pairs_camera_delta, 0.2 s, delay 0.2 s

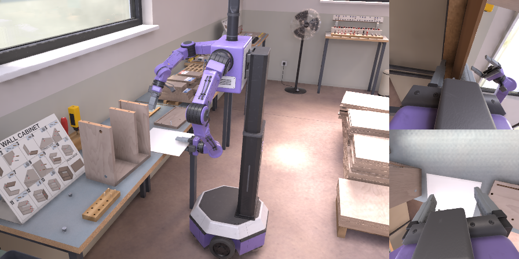R -242 -126 1946, -30 95 11, 2 -11 99, 94. L -91 73 1894, -94 -15 30, 1 -91 -42, 39. Base. Camera 1663, 1 -91 -42

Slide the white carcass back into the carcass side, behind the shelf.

R: position x=+0 y=+0 z=+0 | L: position x=-7 y=-2 z=+2 rotation rx=+0.0 ry=+0.0 rz=-0.1 grip=-39 | base forward=+0 left=+0 turn_left=+0.0
